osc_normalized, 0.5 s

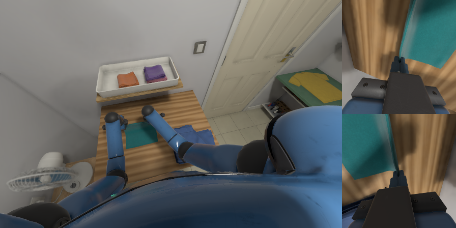R 569 16 859, 29 0 -96, 96 0 29, 5. L 571 218 860, 29 0 -96, -96 0 -29, 5. Base. Camera 98 -18 1630, 53 -14 -84, -26 -97 0

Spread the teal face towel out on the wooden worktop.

[0.113, 0.000, -0.093, 0.000, 0.000, 0.000, 0.94, 0.113, 0.005, -0.096, 0.000, 0.000, 0.000, 0.93, 0.000, 0.000, 0.000]
